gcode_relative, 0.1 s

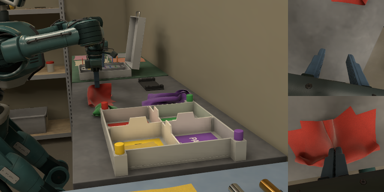R 378 8 72, 0 1 -100, 1 -100 -1, 2. L 398 248 120, -1 0 -100, -100 0 1, 44. Base. Camera 310 -1491 401, 18 95 -25, 98 -19 -4

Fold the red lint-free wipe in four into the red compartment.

T1 G91 G1 X-0.2 Y-0.3 Z5.2 A0.0 B0.0 C0.0 S0.9
